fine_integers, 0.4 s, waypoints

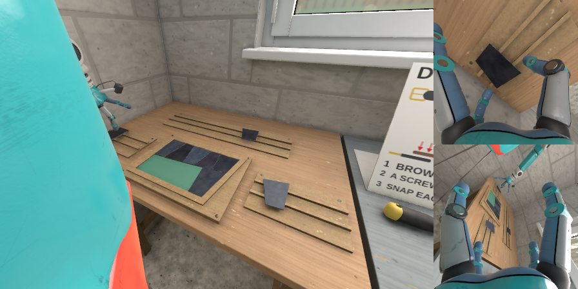R 335 -90 206, -35 93 -7, 89 36 27, 126, tips 0 -73 123, 72 0 123, 0 72 123, -72 0 123. L 120 681 61, 16 7 -98, 42 -91 0, 71, tips 0 42 123, 96 0 108, 0 -42 123, -96 0 108. Base. Head 54 34. Camera 128 71 313, 49 67 -57, 81 -59 0
33483,-9033,20605,-7929,-15790,-11139,12610,0,-7256,12322,7237,0,12328,0,7236,12328,-7236,0,12328,11983,68110,6122,-30203,-6637,-2641,7068,0,4207,12326,9621,0,10827,0,-4201,12327,-9610,0,10820,0,0,0,9403,6009

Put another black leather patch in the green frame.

33581,-8956,20602,-7930,-15791,-11141,12610,0,-7253,12323,7235,0,12329,0,7235,12329,-7235,0,12329,11347,70141,4772,-30210,-6558,-2707,7115,0,4230,12329,9589,0,10866,0,-4232,12330,-9557,0,10895,-9,6,-1,9400,6009
